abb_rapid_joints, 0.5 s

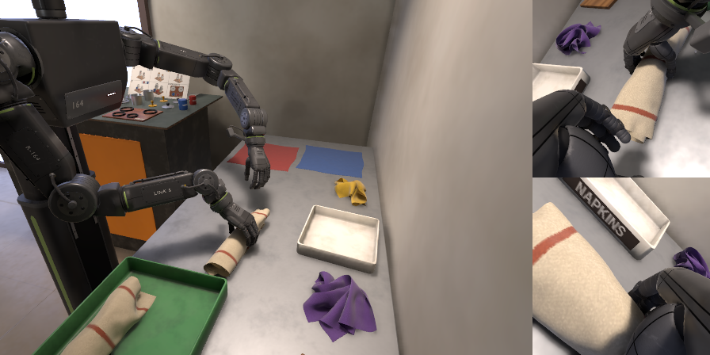R joints 19 0 -38 79 -14 -63 43, 532 -9 824, 4 0 -100, 100 0 4, 47, tips 16 9 105, 17 71 107, 3 66 107, -11 65 102, -23 65 92. L joints 70 47 -97 93 85 -43 2, 499 155 913, -26 0 -96, -69 70 19, 32, tips 13 -17 104, 18 -61 105, 3 -62 105, -10 -62 102, -23 -64 92. Torso joints 830. Base. Camera 755 -643 1383, -22 85 -48, 97 26 3
T_ROB_R: MoveAbsJ [18.7,0.4,-38.1,79.2,-13.7,-63.3,42.7], vmax, fine, tool0;
T_ROB_R: g_MoveTo 46.6;
T_ROB_R: Set_thumb [15.9,8.9,104.6];
T_ROB_R: Set_index [17.2,70.6,106.5];
T_ROB_R: Set_middle [2.7,65.7,107.3];
T_ROB_R: Set_ring [-10.9,65.2,102.1];
T_ROB_R: Set_little [-23.1,64.7,91.6];
T_ROB_L: MoveAbsJ [70.1,47.3,-96.7,92.5,85.1,-42.9,1.8], vmax, fine, tool0;
T_ROB_L: g_MoveTo 31.9;
T_ROB_L: Set_thumb [12.5,-17.2,104.5];
T_ROB_L: Set_index [17.9,-61.4,105.0];
T_ROB_L: Set_middle [3.1,-62.1,105.3];
T_ROB_L: Set_ring [-10.2,-62.1,101.8];
T_ROB_L: Set_little [-23.2,-63.9,91.8];
Set_torso [830.0];
Set_base [0.0,0.0,0.0];

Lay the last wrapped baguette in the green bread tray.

T_ROB_R: g_MoveTo 31.6;
T_ROB_R: Set_thumb [14.9,32.9,100.6];
T_ROB_R: Set_index [17.3,67.4,106.7];
T_ROB_R: Set_middle [3.6,46.8,102.5];
T_ROB_R: Set_ring [-10.8,62.0,101.9];
T_ROB_R: Set_little [-23.1,62.7,91.6];
T_ROB_L: g_MoveTo 32.1;
T_ROB_L: Set_thumb [12.2,-16.5,104.6];
T_ROB_L: Set_index [17.9,-61.9,105.2];
T_ROB_L: Set_middle [3.0,-61.9,105.4];
T_ROB_L: Set_little [-23.8,-63.9,91.6];
Set_base [0.0,-0.1,0.0];
